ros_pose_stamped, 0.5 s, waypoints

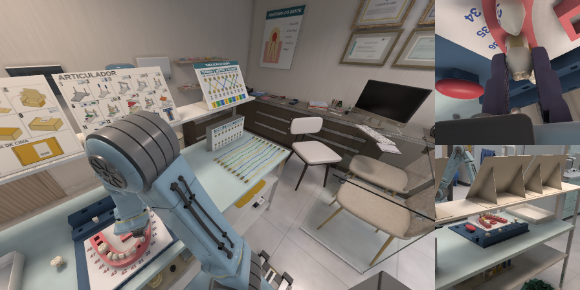R 425 138 98, 32 -3 -95, 44 89 12, 20. Base. Camera 5 124 697, 61 -57 -56, -68 -73 0
pose: {position: {x: 0.4246, y: 0.1376, z: 0.0979}, orientation: {x: 0.231, y: 0.959, z: 0.024, w: 0.161}}
gripper: {position: 0.0202}
base: {forward: 0.0000, left: 0.0000, turn_left: 0.000}

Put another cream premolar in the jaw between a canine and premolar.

pose: {position: {x: 0.4246, y: 0.1376, z: 0.0939}, orientation: {x: 0.232, y: 0.959, z: 0.023, w: 0.161}}
gripper: {position: 0.0000}
base: {forward: 0.0000, left: 0.0005, turn_left: 0.000}
